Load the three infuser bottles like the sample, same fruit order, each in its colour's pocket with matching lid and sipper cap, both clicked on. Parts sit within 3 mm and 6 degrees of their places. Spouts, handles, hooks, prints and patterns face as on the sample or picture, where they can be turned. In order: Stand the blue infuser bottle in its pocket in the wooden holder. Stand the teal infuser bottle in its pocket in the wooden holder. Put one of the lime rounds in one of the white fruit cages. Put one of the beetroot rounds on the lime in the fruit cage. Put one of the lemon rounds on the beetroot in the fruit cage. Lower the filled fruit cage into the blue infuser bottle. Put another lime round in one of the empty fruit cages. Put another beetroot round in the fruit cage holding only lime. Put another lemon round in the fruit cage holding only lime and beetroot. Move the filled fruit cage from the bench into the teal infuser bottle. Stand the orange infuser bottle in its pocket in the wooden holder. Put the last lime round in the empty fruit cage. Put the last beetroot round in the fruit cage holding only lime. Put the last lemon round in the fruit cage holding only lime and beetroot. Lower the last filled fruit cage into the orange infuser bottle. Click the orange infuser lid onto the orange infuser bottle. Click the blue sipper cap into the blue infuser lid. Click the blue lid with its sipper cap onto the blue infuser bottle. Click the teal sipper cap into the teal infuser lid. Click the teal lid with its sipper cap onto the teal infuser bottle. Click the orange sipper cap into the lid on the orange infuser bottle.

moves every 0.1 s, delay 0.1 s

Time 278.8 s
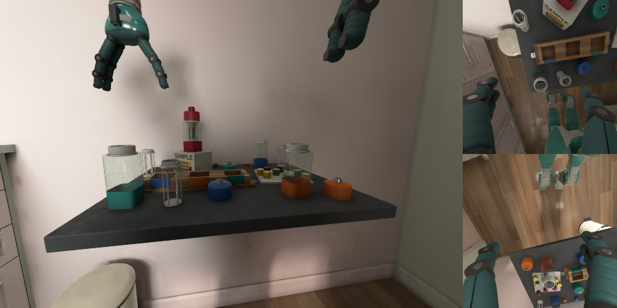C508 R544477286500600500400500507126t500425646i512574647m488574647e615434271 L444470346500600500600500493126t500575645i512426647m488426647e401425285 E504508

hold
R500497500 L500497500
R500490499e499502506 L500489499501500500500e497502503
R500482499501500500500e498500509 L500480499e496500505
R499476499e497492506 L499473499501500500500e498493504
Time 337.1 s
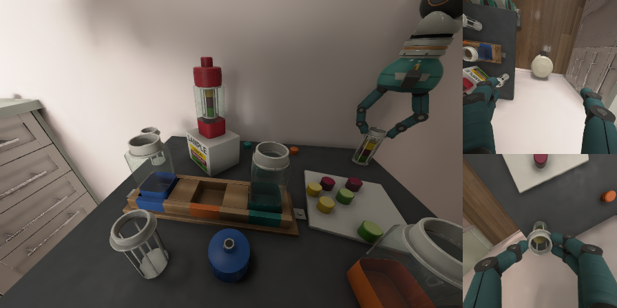C533 R594537336500600500422500563034t500474646i512524647m488525647e614474265 L403485316501600500400501506126t500575645i512426647m488426647e374446249 E504533

R499495500t500505499i500496499m500498500
R495489499t500512497i500491497m500495498
R483483496500499500500t500515496i500490497m500493497
R470481492500498500500t500513496m500492497
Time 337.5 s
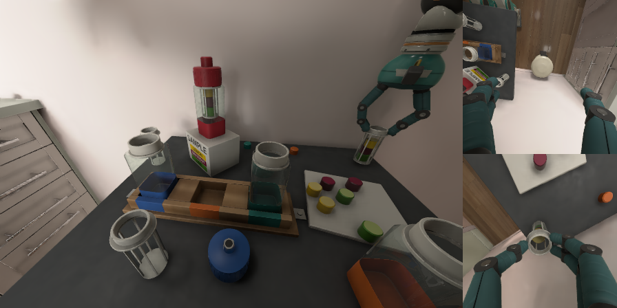C533 R593535336500600500422500563032t500475646i512523647m488524647e614473265 L403485316501600500400501506126t500575645i512426647m488426647e374446250 E504533

R459480490500497500500i500489497
R452482488500497500500m500491498
R449485487499497500500
R449485487500496500500m500491497
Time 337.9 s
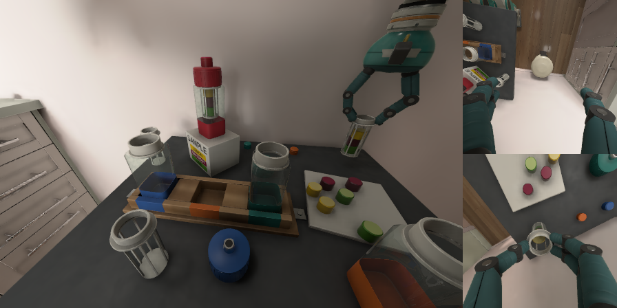C533 R576527332500600500420500560031t500476645i512523647m488524647e612470267 L403485316501600500400501506126t500575645i512426647m488426647e374446250 E504533

R450485487500496500500t500513496i500488496e483493513
R450485487500497501500m500490497e480492514
R449486487499497501500e477494515
R449485487500497500500t500514496e474494515
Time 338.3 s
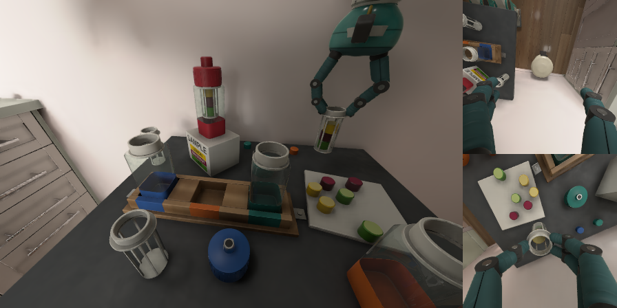C533 R554521326500600500417500555031t500476645i512523647m488523647e604467272 L403485316501600500400501506126t500575645i512426647m488426647e374446250 E504533

R449486487500496500500i500487496e471494515
R449484487500496501500m500489497
R449486487499497501500
R449486487500497500500t500515496i500486496
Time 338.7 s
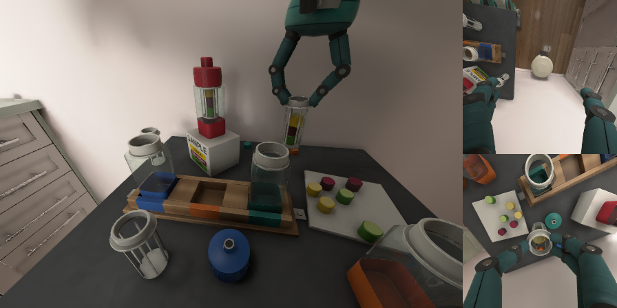C533 R532514321500600500414500551031t500476645i512523647m488523647e592465278 L403485316501600500400501506126t500575645i512426647m488426647e374446249 E504533

R449485488500497500500
R450485487500496501500t500515495m500488496
R450485487500496501500
R449485487500497500500
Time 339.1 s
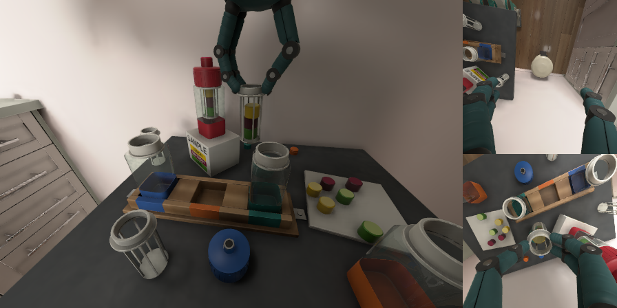C533 R510508315500600500411500546031t500476646i512523647m488524647e575462283 L403485316501600500400501506126t500575645i512426647m488426647e374446249 E504533

R449486487500497500500e455486502
R450486487500497500500
R451486487500497500500
R454488488500497500500
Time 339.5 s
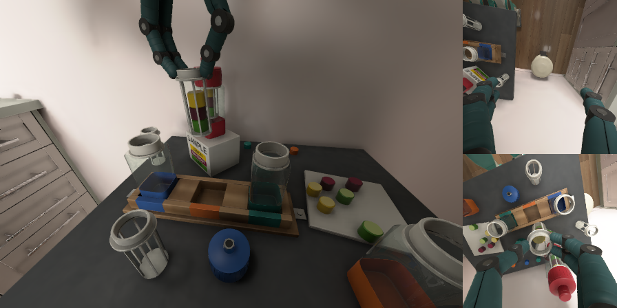C533 R487501310500600499409500542031t500476645i512523647m488524647e555456284 L403485316500600500400500506126t500575645i512426647m488426647e374446250 E504533

R462493490501497501500
R472498493501498501500
R485503496
R495506499
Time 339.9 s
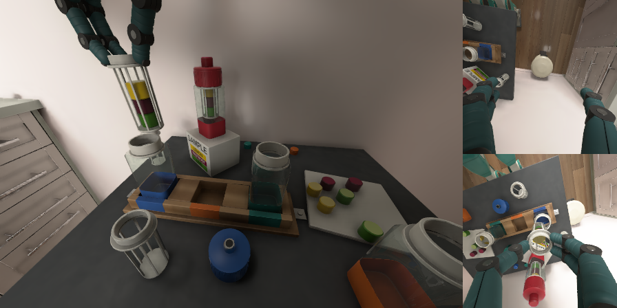C533 R470498305500600500408500538031t500476645i512523647m488524647e540454282 L403485316501600500400501506126t500575645i512426647m488426647e374446250 E504533

R500505500
hold
hold
hold
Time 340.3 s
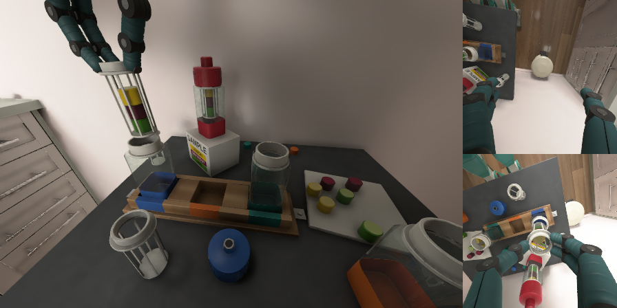C533 R469500305500600500408500538031t500476645i512523647m488524647e538455281 L403485316501600500400501506126t500575645i512426647m488426647e374446249 E504533

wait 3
R500499499498500499500
R500498497496500499500
R501497494492500499500
R501498491488500499500
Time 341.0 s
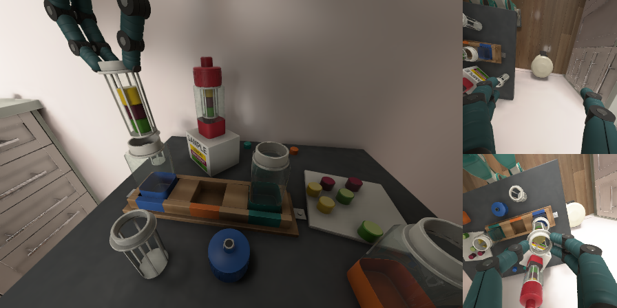C533 R469499304500600497408501538031t500476645i512523647m488524647e537455281 L403485316501600500400501506126t500575645i512426647m488426647e374446250 E504533

R501497489485501498500
R502496487483501498500i500485495e487497496
R502494487482501498500e487494495
R501493489484501498500e486494494
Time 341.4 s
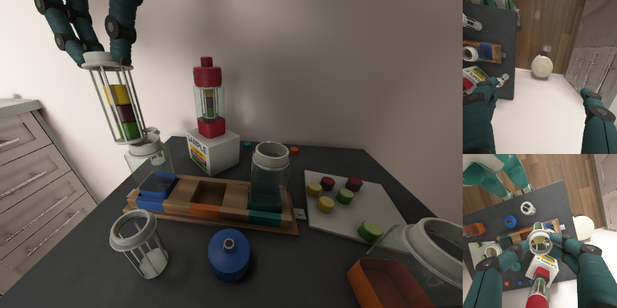C533 R470498299502597476408512537031t500476645i512523647m488524647e533455280 L403485316501600500400501506126t500575645i512426647m488426647e374446249 E504533

R500497495493500499500e493495497
R500501502503500500500e504493500
R500504508511499501500
R499505512516499502500
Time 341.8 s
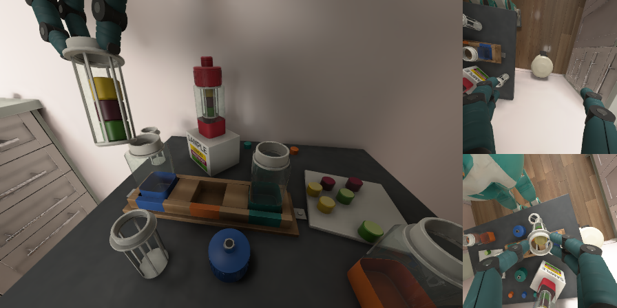C533 R470496296503594465408517536031t500476645i512523647m488524647e531452278 L403485316501600500400501506126t500575645i512426647m488426647e374446249 E504533

R499505513518499502500
R499504513517499502500
R499502510513500502500
R499501507510500502500
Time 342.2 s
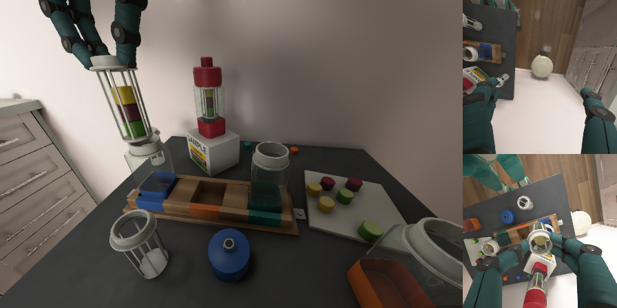C533 R469499302502599489408506538031t500476645i512523647m488524647e536450280 L403485316501600500400501506126t500575645i512426647m488426647e374446249 E504533

R499502505506499501500
R499502503503500500500
hold
R500500500501500500500
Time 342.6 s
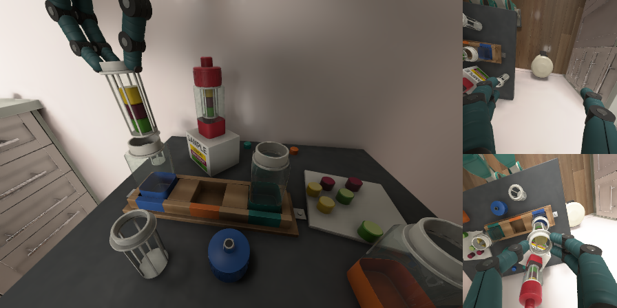C533 R469500305500600499407500538031t500476645i512523647m488524647e538449281 L403485316501600500400501506126t500575645i512426647m488426647e374446250 E504533

hold
hold
hold
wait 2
R498502499
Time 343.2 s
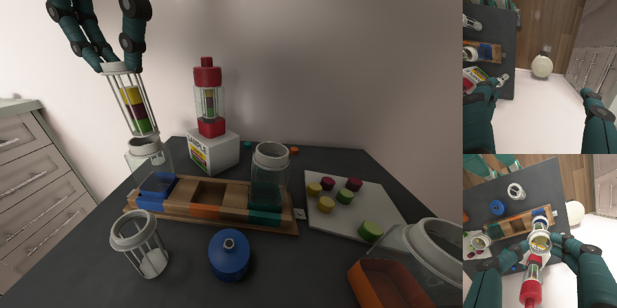C533 R469500305500600500407500538031t500476645i512523647m488524647e539449281 L403485316501600500400501506126t500575645i512426647m488426647e374446249 E504533

R497504498
R497507498
R498509499
R499509499
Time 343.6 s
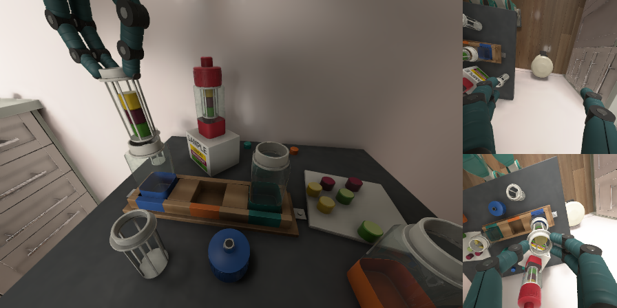C533 R468502304500600500407500538031t500476645i512523647m488524647e538450281 L403485316501600500400501506126t500575645i512426647m488426647e374446250 E504533

R499507499
hold
R500501500
hold
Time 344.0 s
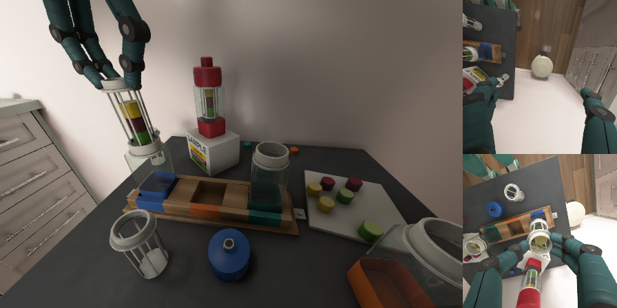C533 R468505304500600500407500538031t500476645i512523647m488524647e538452281 L403485316501600500400501506126t500575645i512426647m488426647e374446250 E504533

hold
R501504500
R501509500500500501500
R501516501t500514496i500484495e504507502
R501522501499500502500e505510503
R501525500499500502500
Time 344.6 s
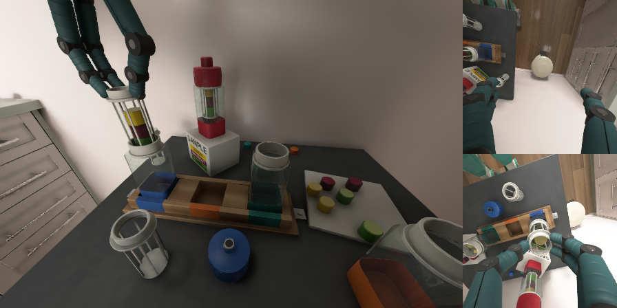C533 R468509305499600500408499538031t500476645i512523647m488524647e539454281 L403485316501600500400501506126t500575645i512426647m488426647e374446250 E504533

R501526500500500502500
R501522500500500502500
R501519500
R501513500500500501500
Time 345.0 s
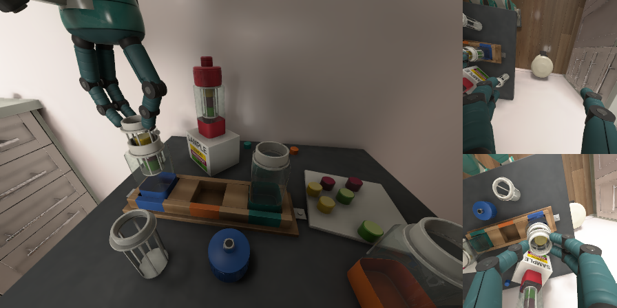C533 R468519304496600499408497538031t500476646i512523647m488523647e541460283 L403485316501600500400501506126t500575645i512426647m488426647e374446250 E504533

R501508500t500511497i500488496m500491497
Rt500504499i500496499m500497499
Rt500499500i500501500m500501500
Rt500498500i500502500m500502500
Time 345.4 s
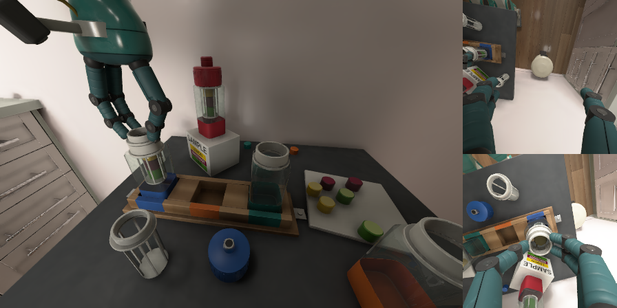C533 R469523305496600499408496538031t500475646i512523647m488524647e542462283 L403485316501600500400501506126t500575645i512426647m488426647e374446249 E504533

Rt500497500i500504500m500504500
Rt500496500i500505500m500505500
Rt500491500i500509500m500509500
Rt500493500m500507500
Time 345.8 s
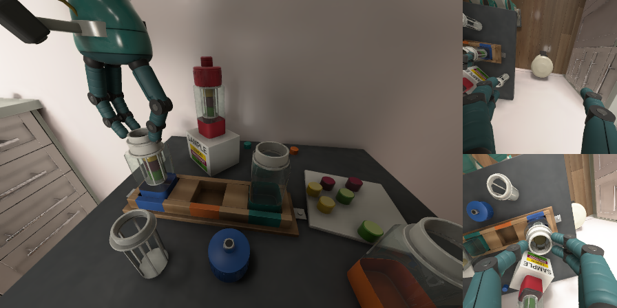C533 R469523305496600499408496538038t500472646i512526647m488527647e542462283 L403485316501600500400501506126t500575645i512426647m488426647e374446250 E504533

hold
hold
R500494500
R502486500t500505500i500495500m500496500
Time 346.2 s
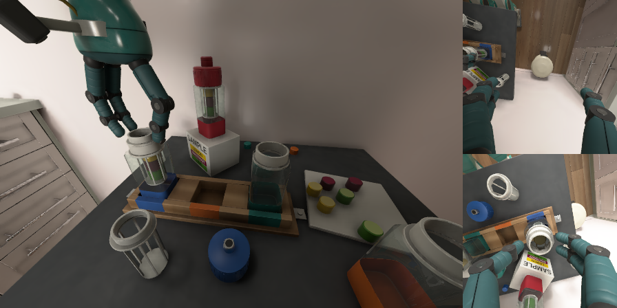C533 R469523305496600499408496538051t500465646i512533647m488534647e542462283 L403485316501600500400501506126t500575645i512426647m488426647e374446250 E504533

R512479498500503500500t500506500m500495500
R525476494500507500500i500494500m500495500
R539483491500509500500t500506500i500494500m500495500e542486504
R550495489499511499500i500495500m500495500e551491503
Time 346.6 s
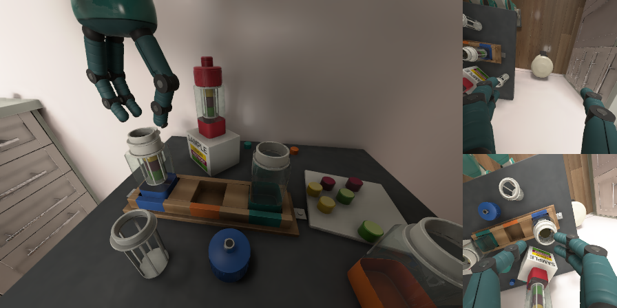C533 R474515303495600500410496542043t500470646i512529647m488530647e548458284 L403485316501600500400501506126t500575645i512426647m488426647e374446250 E504533

R554503487499512499500t500502499i500498499m500499499e555498500
R554506487499512499500t500507498i500494499m500495499e554501496
R554504488499511499500t500501500i500499500m500498500
R554506488499511499500
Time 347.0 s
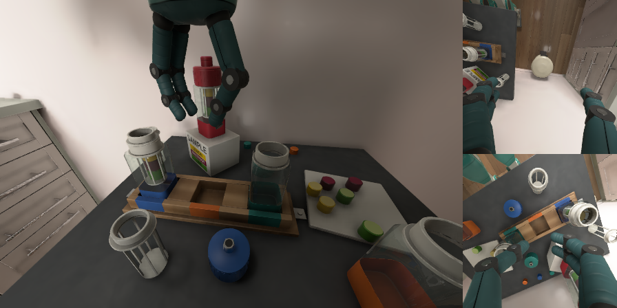C533 R497515298496600500418497557034t500475645i512524646m488526646e572455284 L403485316501600500400501506126t500575645i512426647m488426647e374446249 E504533

R554506487499512499500
R554505487499512499500t500499500
R554505488499511499500
R553506488499511499500e547496473
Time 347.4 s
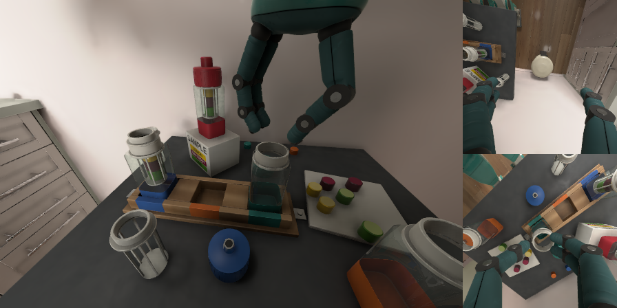C533 R520517292497600500430498571032t500475646i512524647m488524646e595456277 L403485316501600500400501506126t500575645i512426647m488426647e374446249 E504533

R553506488500512499500
R553508488500512499500
R550517488499511499500
R543528490499511499500
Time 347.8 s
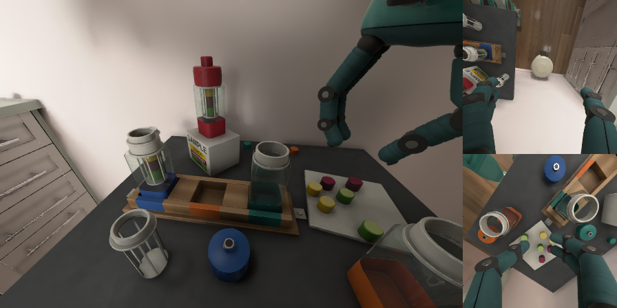C533 R544520287498600501443498582032t500475645i512524647m488524646e615455263 L403484316501600500400501506126t500575645i512426647m488426647e374446249 E504533

R529540493499512499500
R516547496500511499500
R507542499500509499500
R503532500500506499500e498514502
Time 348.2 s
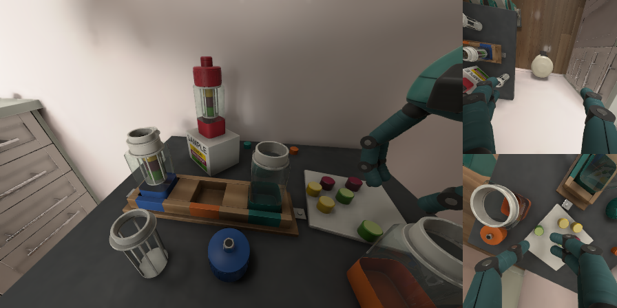C533 R558536283499600500458500591032t500475645i512524647m488524646e624462254 L403485316501600500400501506126t500575645i512426647m488426647e374446250 E504533

R501521500500503500500e498508502
R500512499500501500500
R500507499
hold
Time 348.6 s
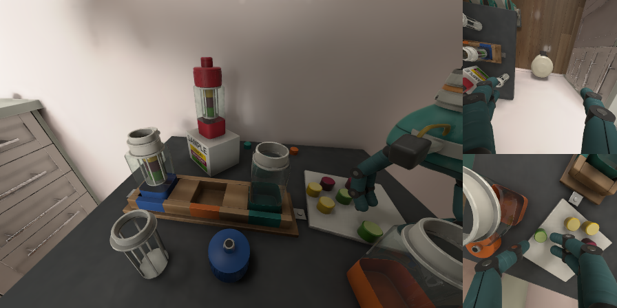C533 R559547283500600499463500593032t500475645i512524647m488524646e624467255 L403485316501600500400501506126t500575645i512426647m488426647e374446250 E504533

hold
hold
hold
R500504501
R500509501
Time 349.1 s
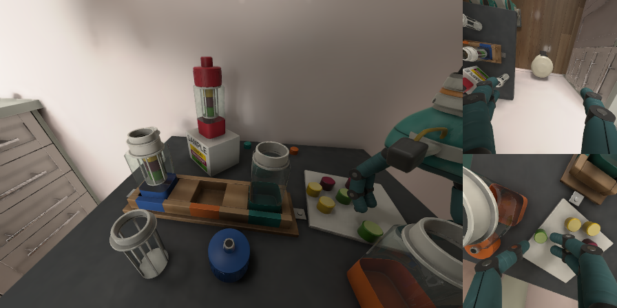C533 R558547283500600500463500593032t500475645i512524647m488524646e624467255 L403485316501600500400501506126t500575645i512426647m488426647e374446250 E504533

R500514500
R500515500t500504500i500495500m500496500
R500513500t500505500m500495500
R500509500t500505500i500494500
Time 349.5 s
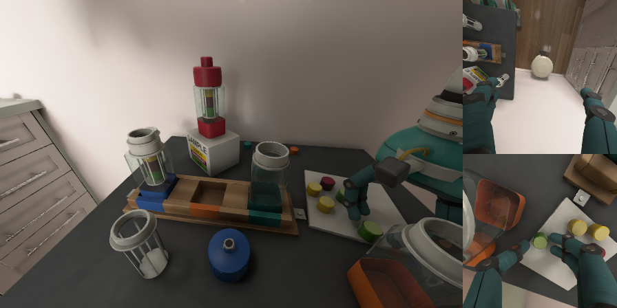C533 R559553283500600500463500593029t500477645i512522647m488523647e623471256 L403485316501600500400501506126t500575645i512426647m488426647e374446250 E504533

Rt500505500i500494500m500495500
Rt500505500i500494500m500495500
Rt500505500i500494500m500495500
Rt500499500i500500499m500495500
